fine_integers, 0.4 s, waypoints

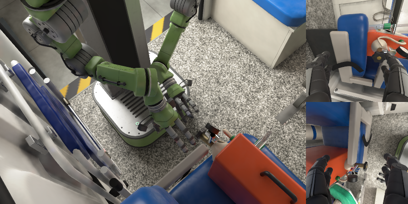R 443 -116 754, 45 2 -89, -89 -8 -45, 126, tips 18 -74 146, 18 73 146, -18 73 146, -18 -74 147. L 357 41 507, 97 -12 -22, 21 -5 98, 126, tips 19 74 146, 18 -74 146, -18 -74 147, -18 74 146. Camera 700 -303 1740, -37 19 -91, 62 78 -9
44348,-11616,75386,-20434,18746,-4717,12610,1804,-7439,14638,1842,7348,14644,-1842,7349,14644,-1842,-7403,14667,35690,4146,50734,14525,12493,10290,12610,1851,7410,14628,1842,-7443,14617,-1842,-7409,14692,-1842,7365,14643

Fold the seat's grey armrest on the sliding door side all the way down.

done
